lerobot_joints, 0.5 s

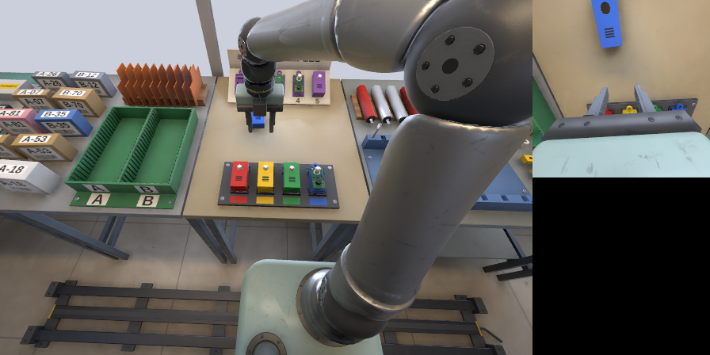R joints 11 15 42 105 -11 64 33, 449 189 76, -1 0 -100, 4 -100 0, 47. Torso joints 315. Camera 2 153 513, 54 3 -84, 5 -100 0
{"j1.pos": 10.6, "j2.pos": 14.9, "j3.pos": 41.6, "j4.pos": 105.4, "j5.pos": -11.0, "j6.pos": 64.2, "j7.pos": 32.5, "grip.pos": 43, "t1.pos": 315.1}

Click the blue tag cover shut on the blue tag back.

{"j1.pos": 5.3, "j2.pos": 30.4, "j3.pos": 39.4, "j4.pos": 87.5, "j5.pos": -20.4, "j6.pos": 69.3, "j7.pos": 33.3, "grip.pos": 43, "t1.pos": 314.7}
